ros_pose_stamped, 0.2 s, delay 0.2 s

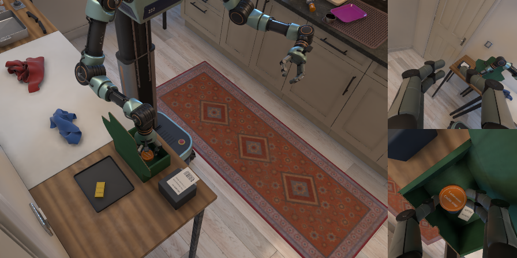R 419 -383 85, 8 -6 -100, -57 -82 0, 47, tips 0 -32 146, 12 32 146, -12 32 147. L 675 188 344, 33 -92 -22, -82 -39 42, 28, tips 0 23 145, 12 -22 147, -12 -22 147. Base. Camera 1044 -842 1281, -39 47 -80, 72 69 5
right_pose: {position: {x: 0.4190, y: -0.3833, z: 0.0851}, orientation: {x: 0.952, y: -0.301, z: 0.047, w: 0.017}}
right_gripper: {position: 0.0469}
right_thumb: {thumb_x: 0.0000, thumb_y: -0.0323, thumb_z: 0.1457}
right_index: {index_x: 0.0115, index_y: 0.0317, index_z: 0.1464}
right_middle: {middle_x: -0.0115, middle_y: 0.0317, middle_z: 0.1466}
left_pose: {position: {x: 0.6749, y: 0.1883, z: 0.3441}, orientation: {x: 0.723, y: -0.298, z: 0.418, w: 0.463}}
left_gripper: {position: 0.0276}
left_thumb: {thumb_x: 0.0000, thumb_y: 0.0230, thumb_z: 0.1453}
left_index: {index_x: 0.0115, index_y: -0.0217, index_z: 0.1466}
left_middle: {middle_x: -0.0115, middle_y: -0.0217, middle_z: 0.1466}
base: {forward: 0.0000, left: 0.0000, turn_left: 0.000}

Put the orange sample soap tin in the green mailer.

right_pose: {position: {x: 0.4200, y: -0.3830, z: 0.0299}, orientation: {x: 0.952, y: -0.301, z: 0.048, w: 0.018}}
right_gripper: {position: 0.0319}
right_thumb: {thumb_x: 0.0000, thumb_y: -0.0231, thumb_z: 0.1441}
right_index: {index_x: 0.0115, index_y: 0.0245, index_z: 0.1454}
right_middle: {middle_x: -0.0115, middle_y: 0.0244, middle_z: 0.1455}
left_gripper: {position: 0.0277}
left_thumb: {thumb_x: 0.0000, thumb_y: 0.0226, thumb_z: 0.1460}
left_index: {index_x: 0.0115, index_y: -0.0218, index_z: 0.1470}
left_middle: {middle_x: -0.0115, middle_y: -0.0218, middle_z: 0.1470}
base: {forward: 0.0000, left: 0.0001, turn_left: 0.000}
